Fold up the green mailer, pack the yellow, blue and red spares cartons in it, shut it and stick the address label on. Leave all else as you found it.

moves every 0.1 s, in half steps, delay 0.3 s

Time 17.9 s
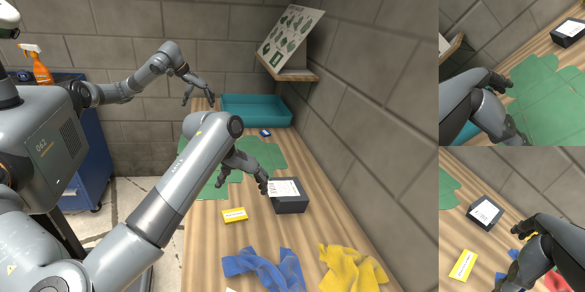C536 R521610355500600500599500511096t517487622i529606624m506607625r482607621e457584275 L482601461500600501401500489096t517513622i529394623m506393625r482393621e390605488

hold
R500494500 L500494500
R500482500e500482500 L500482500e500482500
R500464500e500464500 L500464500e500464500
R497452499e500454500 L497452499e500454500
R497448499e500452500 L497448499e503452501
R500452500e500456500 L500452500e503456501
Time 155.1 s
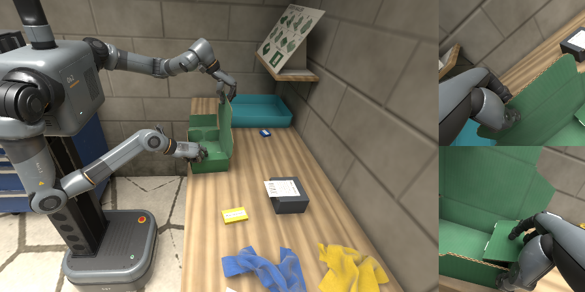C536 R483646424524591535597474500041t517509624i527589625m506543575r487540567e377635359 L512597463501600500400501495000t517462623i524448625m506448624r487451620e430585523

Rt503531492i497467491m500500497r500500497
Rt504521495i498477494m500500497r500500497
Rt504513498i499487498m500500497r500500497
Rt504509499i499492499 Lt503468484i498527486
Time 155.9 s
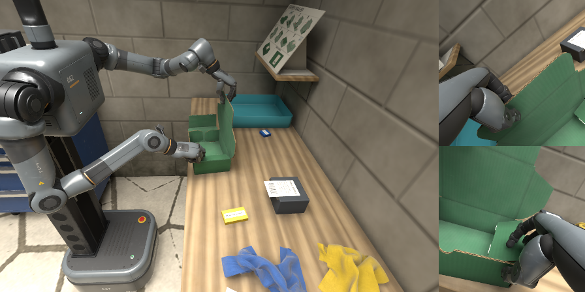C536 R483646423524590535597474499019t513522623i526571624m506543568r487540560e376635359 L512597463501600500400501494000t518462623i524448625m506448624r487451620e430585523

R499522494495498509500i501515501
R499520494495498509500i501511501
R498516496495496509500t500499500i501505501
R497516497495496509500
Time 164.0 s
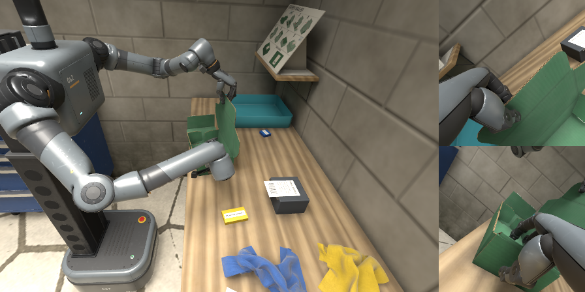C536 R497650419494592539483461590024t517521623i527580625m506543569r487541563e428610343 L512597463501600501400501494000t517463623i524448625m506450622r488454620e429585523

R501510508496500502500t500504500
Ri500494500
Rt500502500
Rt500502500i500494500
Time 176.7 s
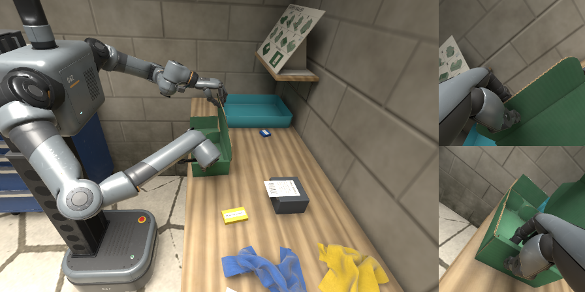C536 R492651417501599516497484599000t515537623i524555623m506546562r486543557e423609335 L506598456549587506414549490000t516464623i524450625m506450623r487450621e421593528

L497538497503500468500t506469485r501508496
L497542499503500468500t506466483i498522489m500507497r500504498e475520507
L502544499503498468500e481518502
L504546500503498468500e484518498
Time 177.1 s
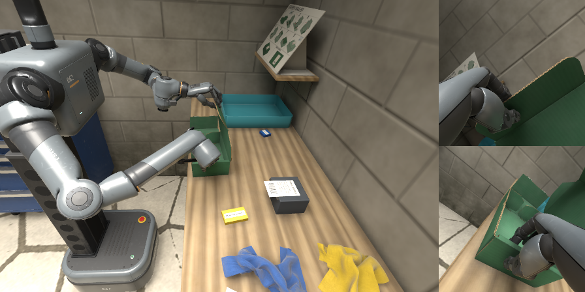C536 R492651417501599516497484599000t515537623i524555623m506546562r486543557e424609335 L502599455570571509430571492000t516462623i524449625m506449622r487449620e415598530

L507544501503500468500
L507542501503500472500
L507532501502500484500r500504499
L509524500
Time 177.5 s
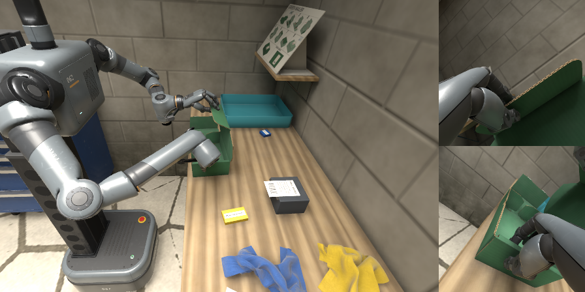C536 R492651417501599516497484599000t515537623i524555623m506546562r486543557e424609335 L501603455587549511452587494000t516462623i524449625m506448623r487448620e411601531

hold
hold
hold
L516504502498500521500t503482493i499512495m500504498r500502499
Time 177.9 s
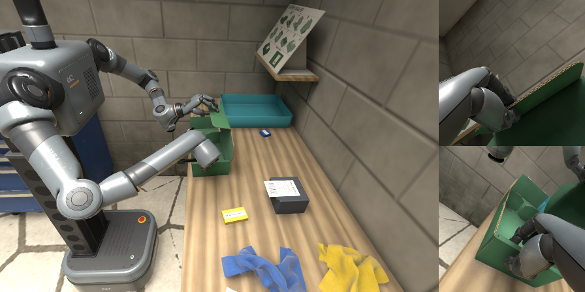C536 R492651417501599516497484599000t515537623i524555623m506546562r486543557e423609335 L500606455592537511463593496000t516462623i524449625m506448623r487448621e410603530

L521492502495500537500t500499500i500501500m500501500r500501500
L521484502494500542500t500501500i500499500m500499500r500499500
L518480501494500542500t500501500i500499500m500498500r500498500e519480503
L512478508494500542500t500501499i500497500m500497500r500497500e518474507
L507480516495500539500t500501499i501493501m500497500r500497500e513474510
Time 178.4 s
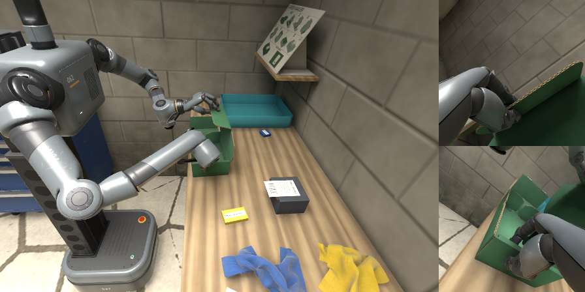C536 R492651417501599516497484599000t515537623i524555623m506546562r486543557e423609335 L501604455587548511452588494000t516463623i524448625m506448623r487448621e410603530

L502480530497500538500t500507500i501485499m500491501r499491500e504470518
L496482541497500538500t501514500i502478497m500485501r499489500e497466523
L496486550495500537500i502483497m500485501r499485500e489464529
L499492557495500537500t501507500i501491500m500491501e486462532
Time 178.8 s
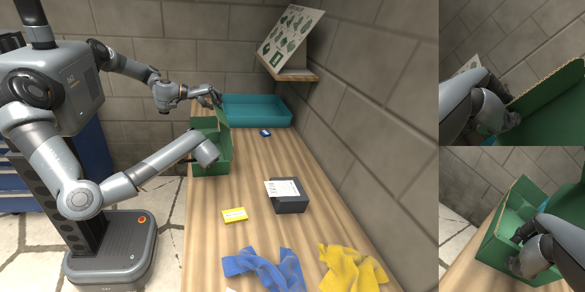C536 R492651417501599516497484599000t515537623i524555623m506546562r486543557e423609335 L503600457569572509428569491003t516466623i524448625m506445623r487445621e413598531

L502496563497502538500i500499501
L501496561498506536500i500501501
L498500551500518529500t500499500r500499500
L498504540500528520500
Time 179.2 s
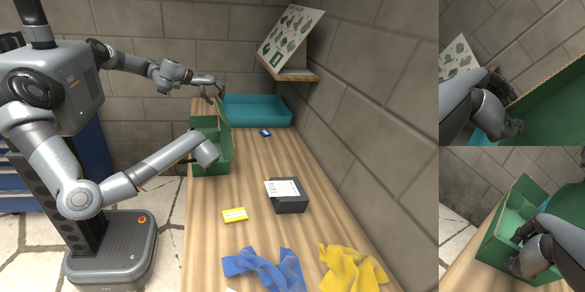C536 R492651416501599516497484599000t515537623i524555623m506546561r486543557e423609335 L501597468545589506412546489034t517479623i526427624m506429624r485430621e411590538

L497504532501534513500
L498506529501536513500
L499508527501536513500
L499506527501534513500e473460518
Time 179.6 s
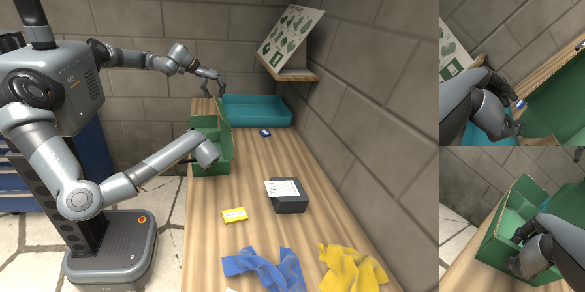C536 R492651416501599516497484599000t515537623i524555623m506546561r486543557e423609335 L500597479526597501403526501034t517479623i526428625m506428624r485428621e405582545

L497508528502536510500e474460516
L496510530501536508500e478474510
L489520535499536507500
L485528540497538503500
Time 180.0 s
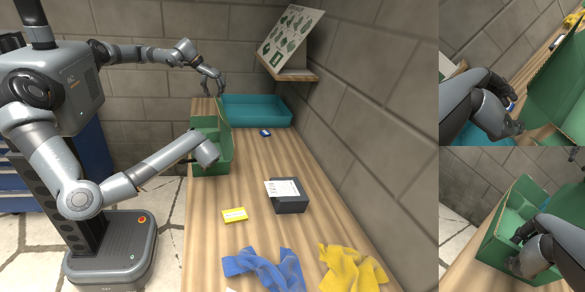C536 R492651416501599516497484599000t515537623i524555623m506546561r486543557e423609335 L498598486517599497405517527034t517478623i526428625m506428624r485428621e398574550

L480536544495538498500
L475540548491536495500
L472544550491536495500
L472546550492536492500
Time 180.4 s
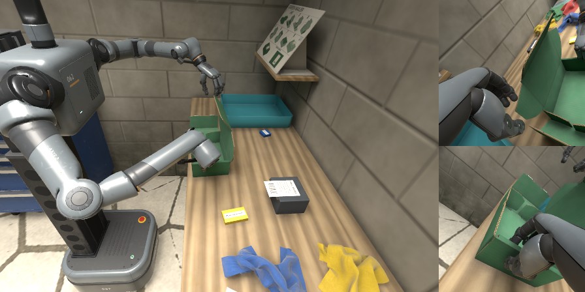C536 R492651416501599516497484599000t515537623i524555623m506546561r486543557e423608335 L495601492511599494414513550034t517478623i526428625m506428624r485428621e391569552

L474548549490536491500
L473548552490536493500
L473548552490536493500
L475544548493534494500
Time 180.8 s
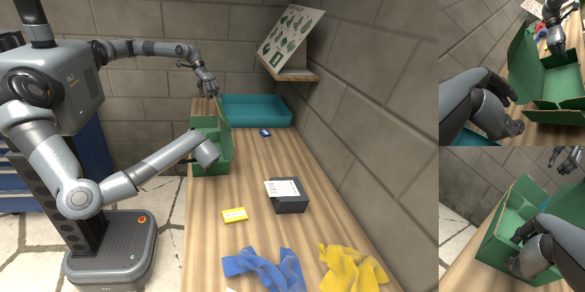C536 R492651416501599516497484599000t515537623i524555623m506546561r486543557e423608335 L488611504514598484434521572034t517478623i526428625m506428624r485428621e382571554

L486530528497522497500
hold
hold
L504502498
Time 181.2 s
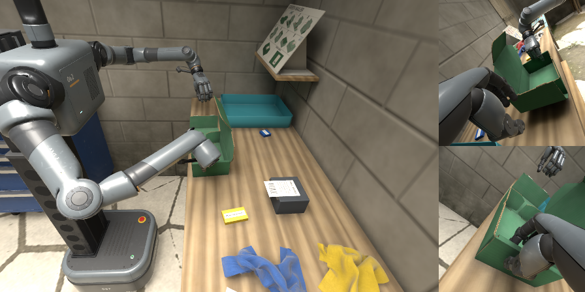C536 R492651416501599516497484599000t515537623i524555623m506546561r486543557e423608335 L482621515514595473456530585034t517478623i526428625m506428624r485428621e380581552

hold
L503502501
hold
L502500499
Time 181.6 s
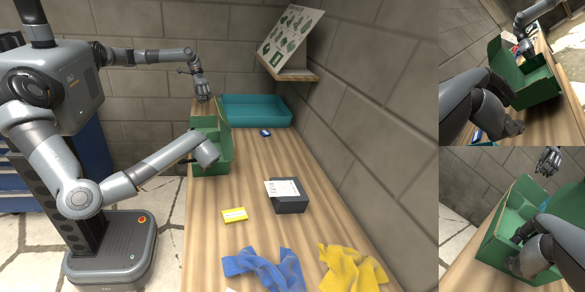C536 R492651416501599516497484599000t515537623i524555623m506546561r486543557e423608335 L481622516513595472460531586034t517478623i526428625m506428624r485428621e380582552

hold
hold
hold
Lt500501500i500498500
